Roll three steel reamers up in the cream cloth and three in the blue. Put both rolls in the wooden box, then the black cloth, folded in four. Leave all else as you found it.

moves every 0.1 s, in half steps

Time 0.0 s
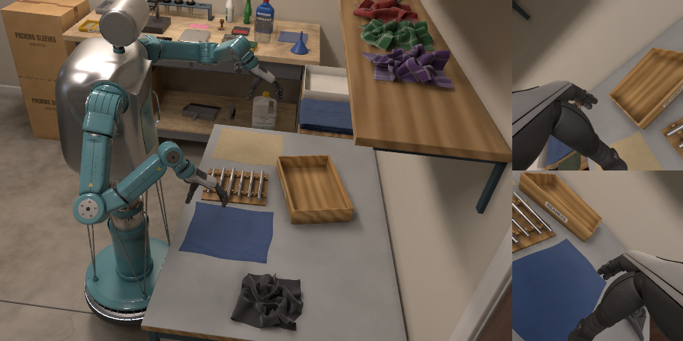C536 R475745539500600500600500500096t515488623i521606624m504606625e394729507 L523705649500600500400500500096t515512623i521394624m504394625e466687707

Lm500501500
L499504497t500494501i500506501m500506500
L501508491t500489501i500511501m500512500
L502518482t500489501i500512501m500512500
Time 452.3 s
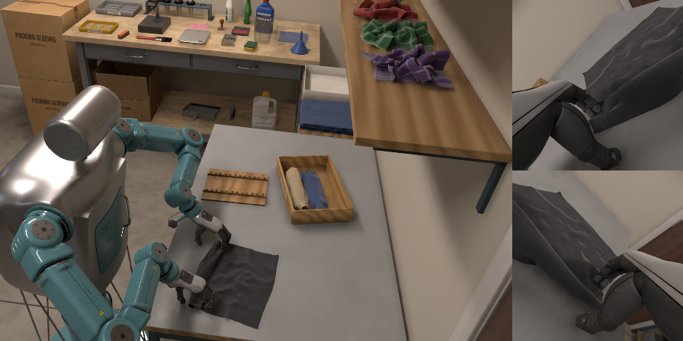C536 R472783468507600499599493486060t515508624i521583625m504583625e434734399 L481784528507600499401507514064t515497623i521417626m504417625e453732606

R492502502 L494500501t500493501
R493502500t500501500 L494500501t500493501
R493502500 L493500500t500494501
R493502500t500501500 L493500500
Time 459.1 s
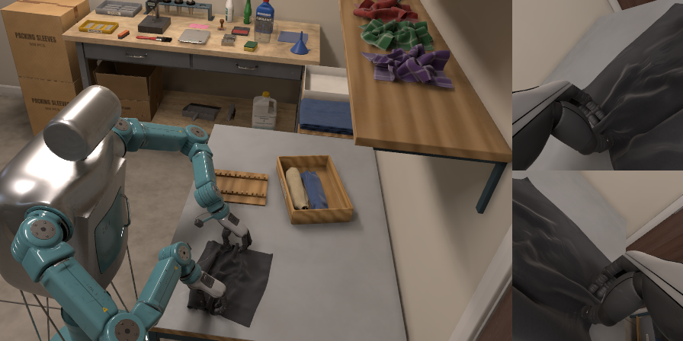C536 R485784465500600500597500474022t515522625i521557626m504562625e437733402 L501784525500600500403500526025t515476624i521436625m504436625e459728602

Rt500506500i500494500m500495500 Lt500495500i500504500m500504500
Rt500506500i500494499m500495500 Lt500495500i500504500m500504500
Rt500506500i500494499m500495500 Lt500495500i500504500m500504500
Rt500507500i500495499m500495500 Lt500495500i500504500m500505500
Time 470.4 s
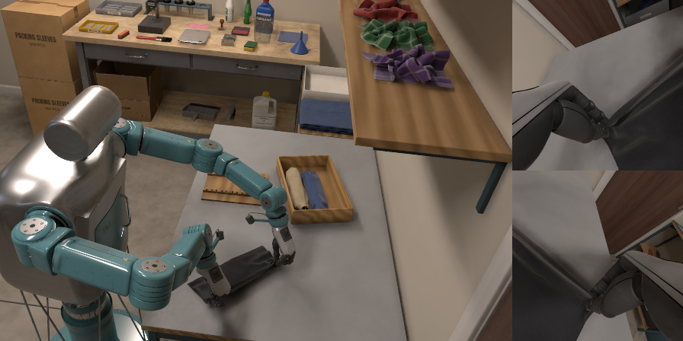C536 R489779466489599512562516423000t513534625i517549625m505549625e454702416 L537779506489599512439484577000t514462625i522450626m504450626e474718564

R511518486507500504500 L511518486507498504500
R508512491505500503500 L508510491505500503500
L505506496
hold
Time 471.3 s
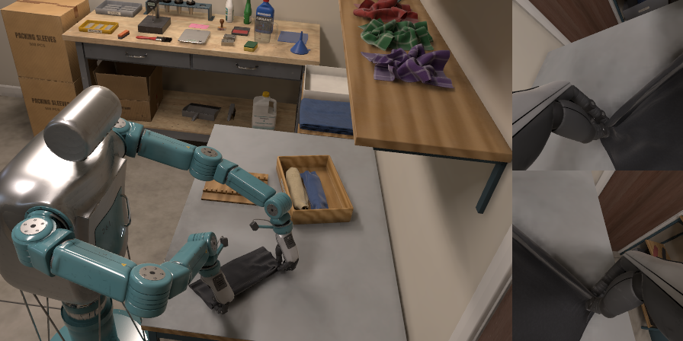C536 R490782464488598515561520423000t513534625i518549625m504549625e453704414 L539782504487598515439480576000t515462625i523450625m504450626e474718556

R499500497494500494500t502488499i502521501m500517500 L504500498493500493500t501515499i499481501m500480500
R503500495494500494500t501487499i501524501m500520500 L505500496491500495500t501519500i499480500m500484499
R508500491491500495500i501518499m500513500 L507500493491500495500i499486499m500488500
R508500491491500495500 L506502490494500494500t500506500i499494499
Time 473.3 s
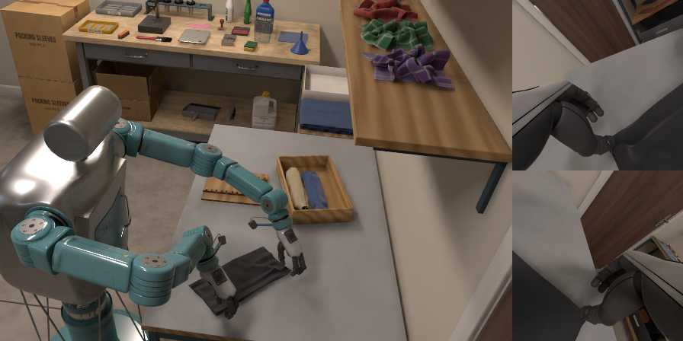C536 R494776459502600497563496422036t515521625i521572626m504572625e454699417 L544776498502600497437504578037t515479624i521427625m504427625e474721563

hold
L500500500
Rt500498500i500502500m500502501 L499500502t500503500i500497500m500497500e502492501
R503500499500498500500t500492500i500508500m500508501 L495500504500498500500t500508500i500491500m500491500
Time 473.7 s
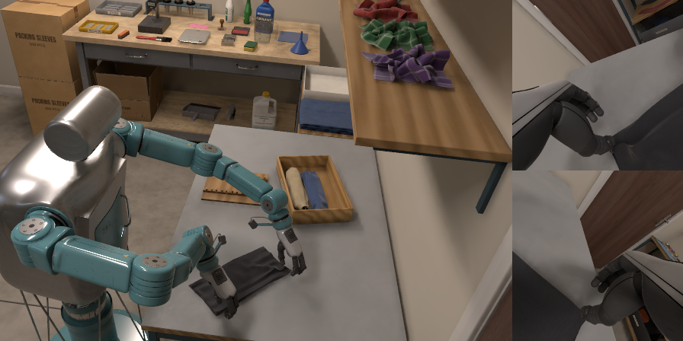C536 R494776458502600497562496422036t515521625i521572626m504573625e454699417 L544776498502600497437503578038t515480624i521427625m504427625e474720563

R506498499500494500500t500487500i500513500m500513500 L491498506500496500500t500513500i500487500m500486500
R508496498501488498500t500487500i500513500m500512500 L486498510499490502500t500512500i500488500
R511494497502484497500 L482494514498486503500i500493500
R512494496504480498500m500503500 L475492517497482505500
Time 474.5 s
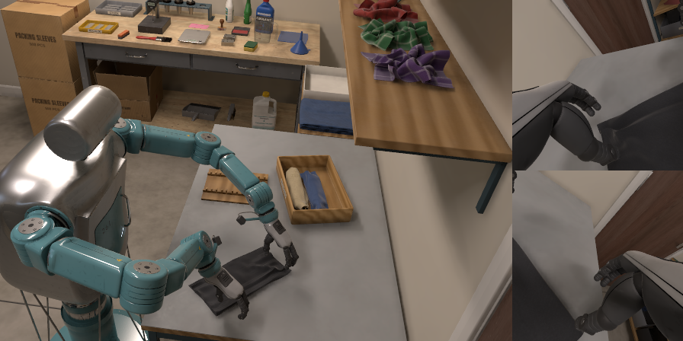C536 R500773458506600502581497442066t515506625i521588626m504587626e451696410 L534773504500600493421504561067t515494624i521412625m504413625e472719580

R521492504507466497500e487486475 L461494518495472504500
R522492506507466497500e485490474 L459494517495472504500
R522492506507468497500e485496474 L460494515495472504500
R521494508507468497500e488496481 L462494512495472504500
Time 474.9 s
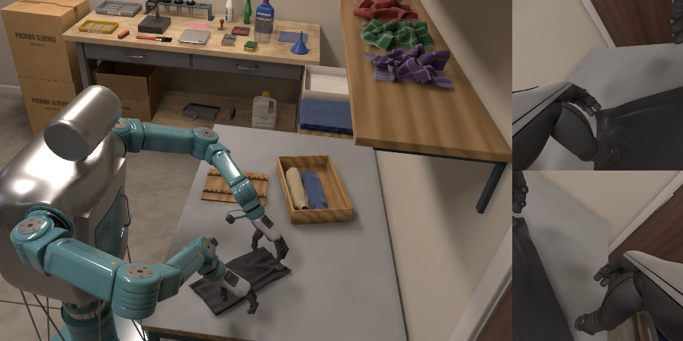C536 R505772459506600508593497463066t515506625i521588626m504587626e448694405 L526772508499599489410504543067t515494624i521412625m504413625e469720588

R520498510506468499500 L464498508495474504500
R521498511506470499500 L467500508496474502500
R519500512506470499500 L466502505496474502500e495506509
R519500514506468499500 L467500503494474501500
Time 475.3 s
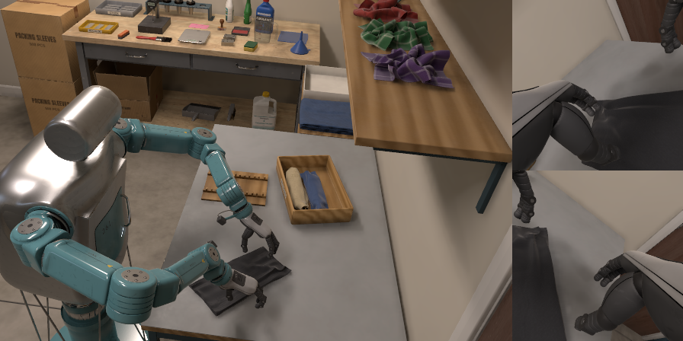C536 R509771462505599513599497486066t515506625i521588626m504587626e447694402 L518771509500599486403504525067t515494624i521412625m504413625e467722591

R518502516506466499500 L467500503494474501500
R519502519506466499500 L466502502496472502500
R518502520506466501500e505490510 L465502499496472502500
R517500522506464501500 L467502496494472501500
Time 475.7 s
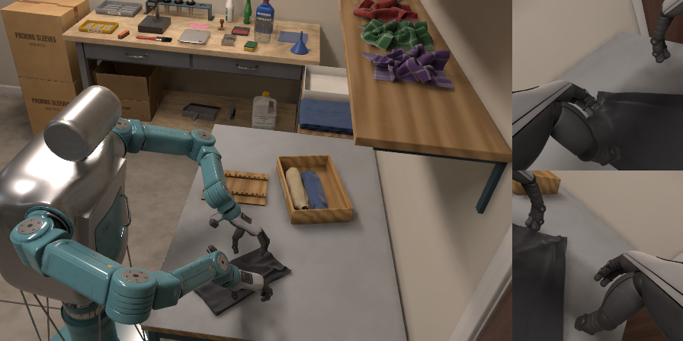C536 R512772465502599517600497508066t515506625i521588626m504587626e447693403 L512771510502598483400503507067t515494624i521412625m504413625e466725591

R516500524504464500500e508494514 L470502495496472500500
R513502525504466500500e507506511 L473502495496472500500
R511502523504468500500e509514512 L474502493497474501500
R510502525504468500500e509522512 L476502492497474501500
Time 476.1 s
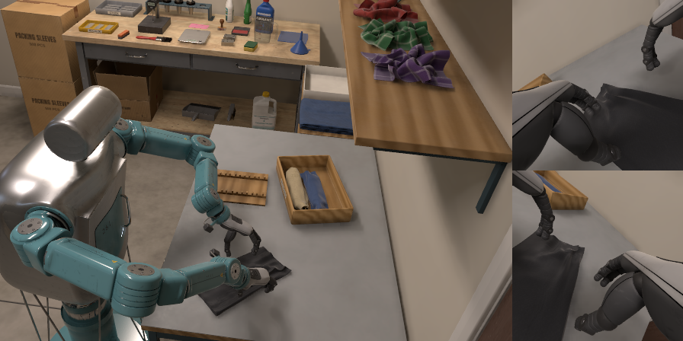C536 R515772471496598520593497535066t515506625i521588626m504587626e449694406 L505772508507598479401503484067t515494624i521412625m504413625e466729587

R509502524502470501500e509532512 L479504492498476499500
R504502524502474501500e506536509 L484504492498478499500
R502502523503476499500e505534508 L486502492500478500500
R501506522503478499500 L489504491500480500500
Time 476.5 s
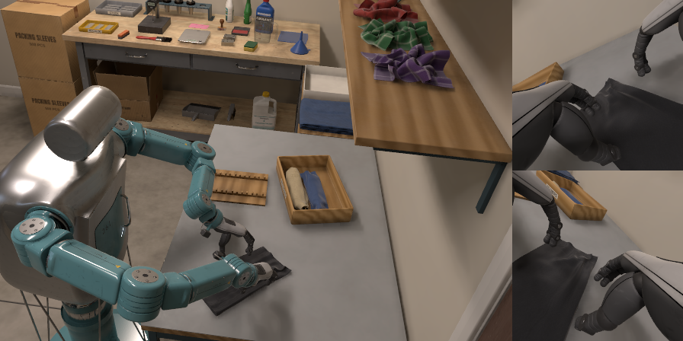C536 R516772476491597521585497553066t515506625i521588626m504587626e450701408 L502772507511597480406503467067t515494624i521412625m504413625e466732581

R501508522500480500500 L492508490500480500500
R499510521498482499500 L492512490500482500500
R499512521500482500500 L493512489500482500500
R497514520500484500500 L494514491502484501500
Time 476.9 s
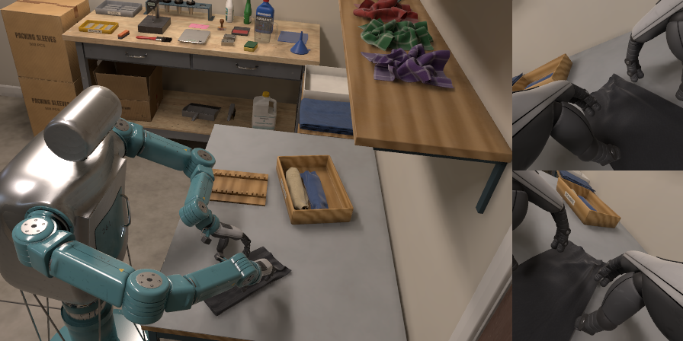C536 R516774481488597519576497565066t515506625i521588626m504587626e452707412 L500774505514597481411503454067t515494624i521412625m504413625e466735575

R497514517500486500500 L497514493502486501500
R497510512500490500500 L499512494500490500500
R497508508500494500500 L499508494500494500500
L499504497500496500500
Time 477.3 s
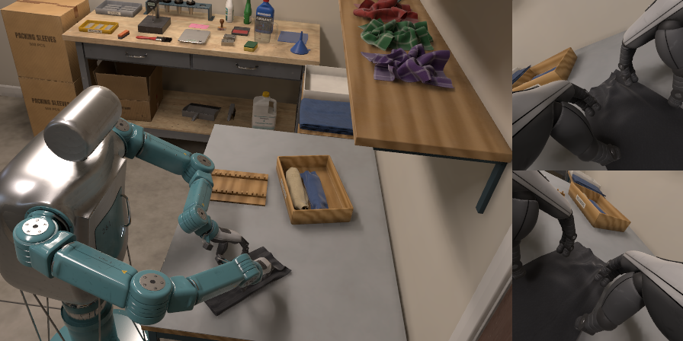C536 R516777484486597518571497571066t515506625i521588626m504587626e452710414 L499777503515597483415503447067t515494624i521412625m504413625e466737571

R499502502500498500500
R500500500
hold
R500502500
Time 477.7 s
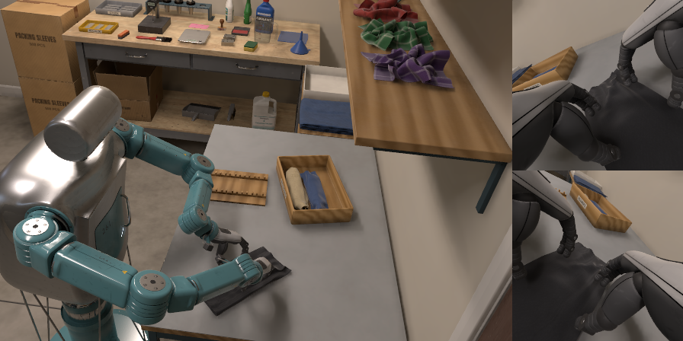C536 R516777484486597518570497571066t515506625i521588626m504587626e452711415 L499777503515597483416503446067t515494624i521412625m504413625e466738570

R500508500 L501506498
R500514500 L504514498e501498498
R500518500 L502520497
R500522500 L501520498
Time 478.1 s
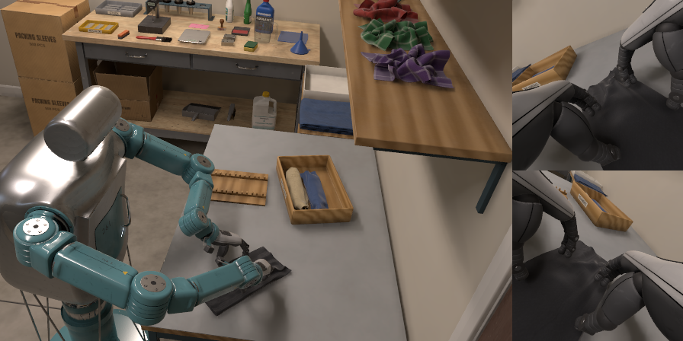C536 R516779484486597518570497571066t515506625i521588626m504587626e452712415 L500779503515597483416503446067t515494624i521412625m504413625e466738570

R501520498 L500520500
R500518500 L500518500
R500512500 L500514500
R500508500 L500508500
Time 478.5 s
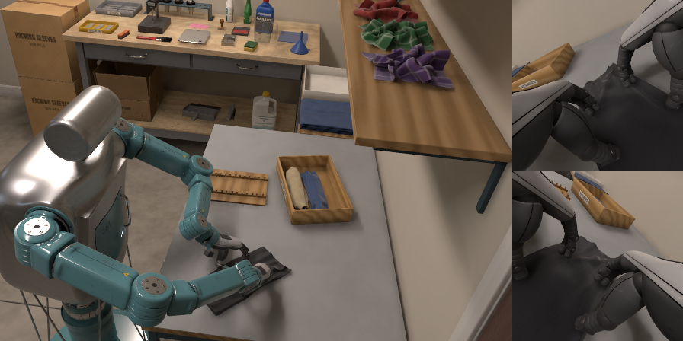C536 R515783484486597518570497571066t515506625i521588626m504587626e452715416 L500783503515597483416503446067t515494624i521412625m504412625e465739570

R500506500 L500504500
hold
L500504500
Rm500501500
Rt499499499
hold
Lm501499500
hold
Rt499504501i500499500m500498500 Lt500496500i500503500m500503500
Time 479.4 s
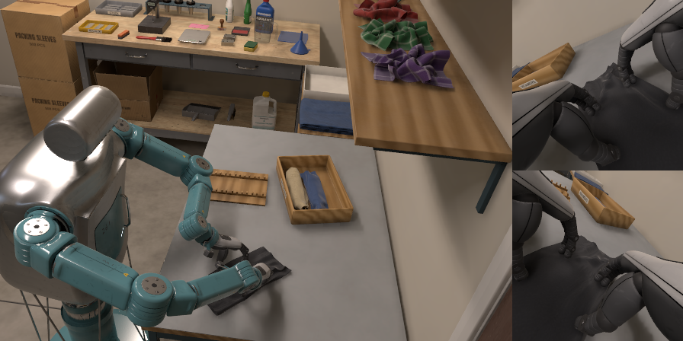C536 R516783484487597518570496571066t516506624i521588626m504587625e452715416 L500783503515597483416504446067t515494624i521412625m504412625e465739570

Rt499507501i500497500m500495500 Lt500494500i500505500m500505500
Lt500494500i500505500
Rt500504500i500497500m500495500 Lt499494500i500505500m500505500
Rt500503500i500497500m500495500 Li500505500m499505500
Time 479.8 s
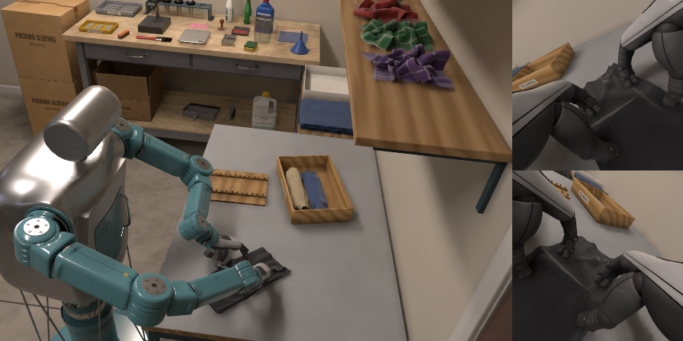C536 R516783484487597518570496571057t515511625i521585626m504583625e452715416 L500783503515597483416503446057t516489624i521418625m505416625e465739570

Rt500503500i500496500m500495500 Lt500495500i500505500
Rt500503500m500495500 Lt500496500i500505500m500505500
Rt500503500i500496500m500495500 Lt500496500i500505500
Rt500504499i500495499m500495500 Lt500496500i500505500m500504500
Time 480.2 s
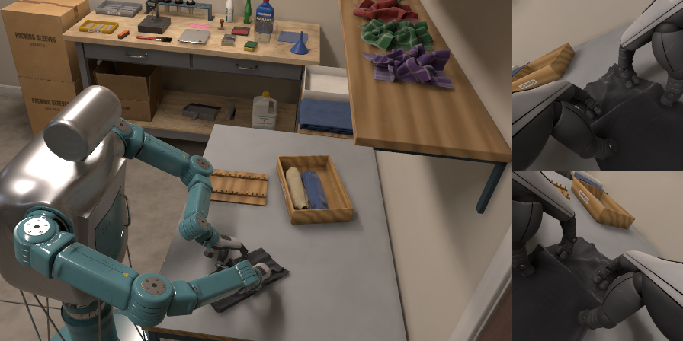C536 R516783484487597518570496571050t516514625i521580626m504578625e452715416 L500783503515597483416503446047t516485624i521424625m504422625e465739570

Ri500494499m500495500 Lt500496500i500505500m500504500
Rt500504500i500495500m500495500 Lt500496500i500505500m500504500
Rt500504500i500496500m500495500 Lt499496500i500505500m500504500
Ri500496500m500496500 Lt499496500i500505500m500504501
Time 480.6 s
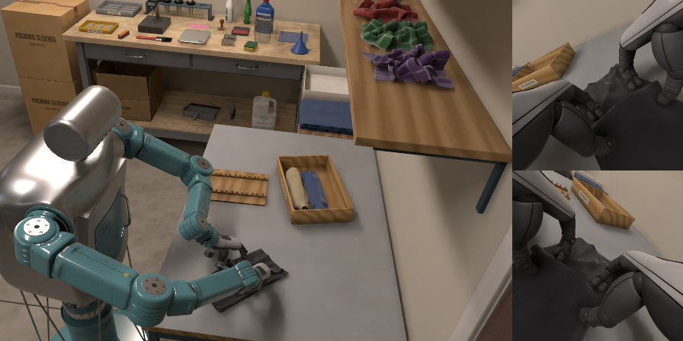C536 R516783484487597518570496571039t516519624i521574625m504572625e452715416 L500783503515597483416503446038t516481624i521431625m505426625e465739570

Rt499504500i500495500m500496500 Lt500496500i500505500m499504501
Rt499504500m500496500 Lt500496500i500505500m499504500
Rt500504500i500496500m500496500 Lt500496500i500505500m500505500
Rt500504500i500495500m500496500 Lt500496500i500505500m500505500
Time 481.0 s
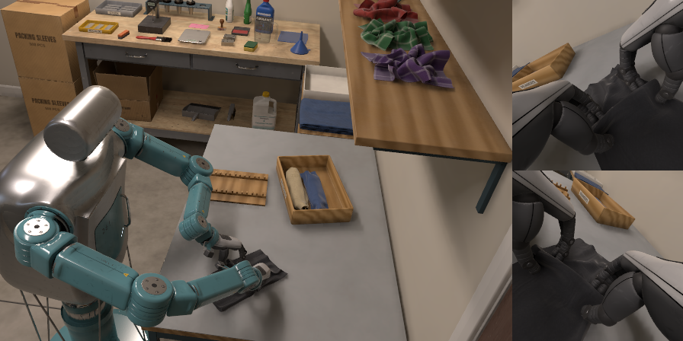C536 R516783484487597518570496571030t515523624i521569625m504568625e452715416 L500783503515597483416504446028t515476624i521437625m504430625e465739570

Rt500504500i500495500m500496500 Lt500496500i500505500m500504500
Rt500504500i500495500m500496501 Lt500496500i500505500m500504500
Rt500504500i500495500m500496501 Lt500495500i500505500m500504501
Rt500504500i500495500m499496500 Lt500495500i500506500m500504501
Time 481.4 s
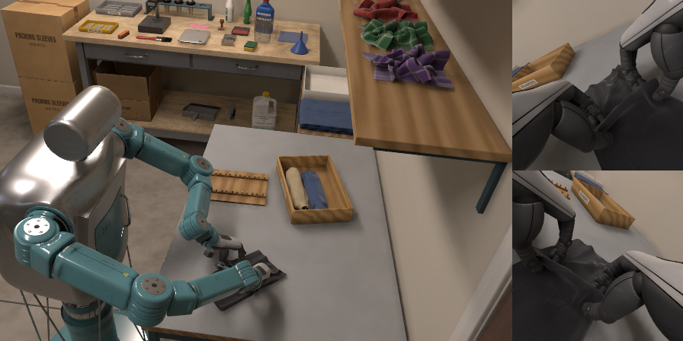C536 R516783484487597518570496571020t515527624i521562625m505563625e452715416 L500783503515597483416504446018t516472624i521443626m505436625e465739570

Rt500504500i500495500m499495500 Lt499495500i500506500m500504501
Rt500504500i500495500m500495500 Lt499495500i500506499m500505500
Rt500505500i500495500m500496500 Lt500495500i500507499m500505500
Rt500505500i500495500m500496500 Lt500494500m499505500
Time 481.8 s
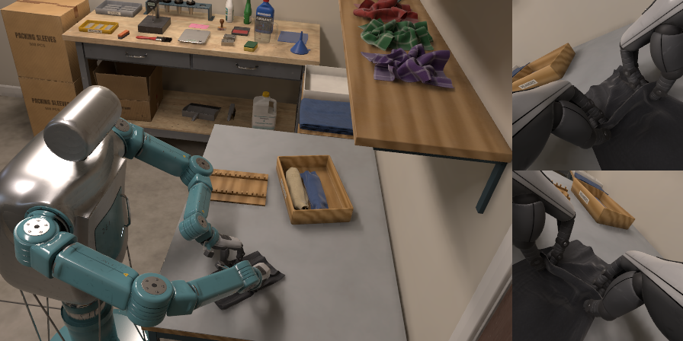C536 R516783484487597518570496571011t516531624i521557626m504558625e452715416 L500783503515597483416504446008t515467625i521449626m505441625e465739570

Rt499505500i500494500m500496501 Lt500494499i500504499m499504500
Rt499505500i500494500m500496501 Lt500492499m500505500
Rt499506499i500493498m500495500 Lt500497499m500505500
Rt500507499 Li500501500m500505500
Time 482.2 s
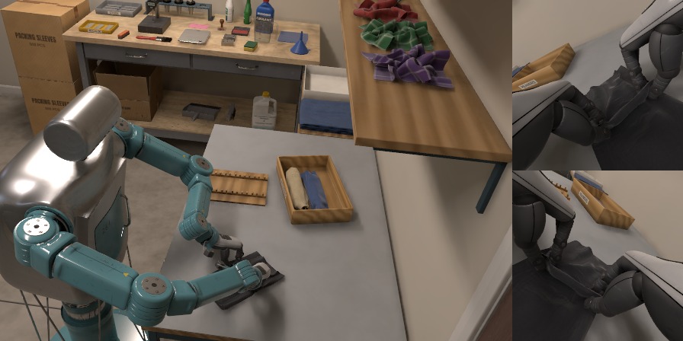C536 R516783484487597518570496571003t515534625i521550626m504554626e452715416 L500783503515597483416504446003t515466625i522450626m504445626e465739570

Rt500507498i500496499m500498499 Lt501492498i499504499m500501499
Rt501515496i499492497m500496498 Lt501484496i499508497m500502498
Rt502522493i498487495m500493497 Lt502478493i498512495m500504497
Rt502523492i498486494 Lt502477492i498514494m500505497
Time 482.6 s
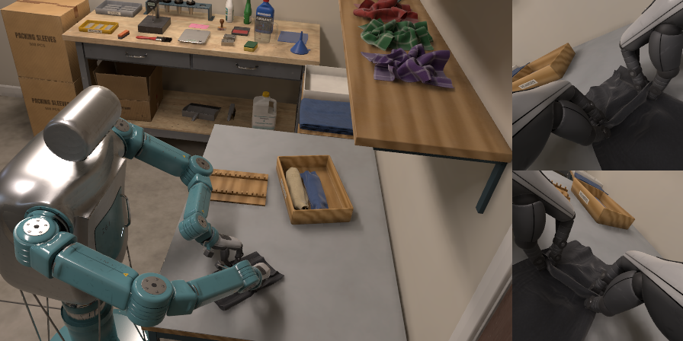C536 R515783484487597518570496571001t515535625i521549625m504552625e452715416 L500783503515597482416503446001t515464625i521450626m504446625e465739570

hold
Ri499486494m501494497 Lm501505498
hold
hold
hold
hold
hold
hold
hold
hold
L499504502
hold
hold
hold
R501504498
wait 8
R502500497 L500502500
R502496497 L500498500
